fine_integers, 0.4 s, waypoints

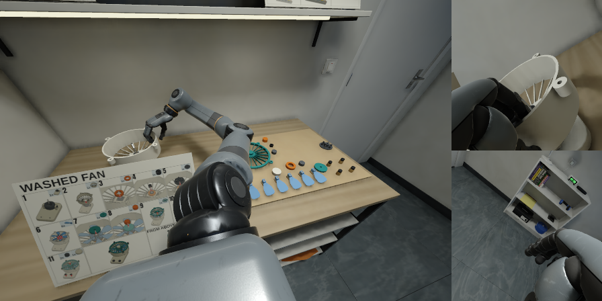R 436 -267 267, -1 0 -100, 100 1 -1, 96, tips 17 -13 122, 29 106 123, 6 107 125, -18 107 121. L -107 732 145, -24 -8 -97, 90 36 -25, 25, tips 17 -26 123, 25 -68 124, 6 -67 124, -15 -70 121. Base. Head 76 40. Camera 71 83 552, 19 75 -64, 97 -24 0
43553,-26736,26689,-22140,-22257,77,9600,1690,-1273,12193,2906,10599,12348,560,10702,12460,-1797,10682,12107,-10721,73233,14493,-16647,-24628,2955,2530,1682,-2588,12336,2544,-6807,12439,560,-6729,12435,-1467,-7024,12085,0,0,0,13271,6905

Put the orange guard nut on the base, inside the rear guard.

43550,-26744,26695,-22139,-22257,75,9600,1682,-1267,12195,2905,10593,12351,560,10697,12462,-1797,10676,12109,-10755,73213,19988,-16647,-24630,2951,2527,1691,-2608,12340,2544,-6707,12439,560,-6682,12433,-1474,-6814,12107,0,2,0,13269,6905
